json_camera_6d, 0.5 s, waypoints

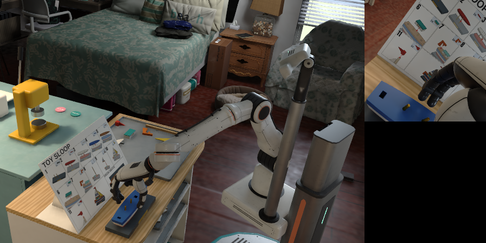R -202 304 1459, -8 86 50, -93 -25 28, 61, tips 21 25 177, 34 107 178, 9 108 178, -14 59 85, -31 57 78. Base. Camera 1070, 9 -87 -48
{"arm": {"position": [-0.202, 0.304, 1.459], "rotation": [-0.363, 0.446, -0.818, -0.929, -0.246, 0.278], "gripper": 0.061, "thumb": [0.021, 0.025, 0.177], "index": [0.034, 0.107, 0.178], "middle": [0.009, 0.108, 0.178], "ring": [-0.014, 0.059, 0.085], "little": [-0.031, 0.057, 0.078]}, "base": [0.000, 0.000, 0.000]}

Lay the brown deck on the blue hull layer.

{"arm": {"position": [-0.199, 0.279, 1.445], "rotation": [-0.363, 0.447, -0.818, -0.929, -0.246, 0.278], "gripper": 0.061, "thumb": [0.021, 0.025, 0.177], "index": [0.034, 0.107, 0.178], "middle": [0.009, 0.107, 0.178], "ring": [-0.014, 0.057, 0.094], "little": [-0.030, 0.055, 0.084]}, "base": [0.000, 0.000, 0.000]}
